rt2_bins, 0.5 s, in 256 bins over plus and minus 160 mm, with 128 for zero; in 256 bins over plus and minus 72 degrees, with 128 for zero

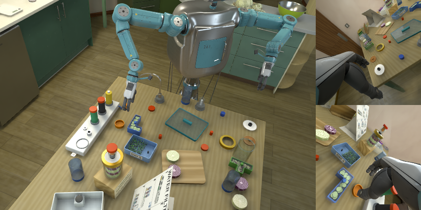R 252 -584 167, -1 -1 -100, 72 -69 0, 58, tips 15 10 124, 22 83 125, 4 83 125. L 396 199 234, 0 0 -100, -78 63 0, 88, tips 15 5 124, 21 -99 126, 4 -98 125. Base. Camera 1192 -944 1146, -63 36 -69, 42 90 9

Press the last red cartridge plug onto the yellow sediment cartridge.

0 193 199 116 128 128 141 101 128 128 128 128 128 128 128 128 128 128 128 128 128 128 128 22 128 128 128 128 128 128 128 128 128 128 128 128
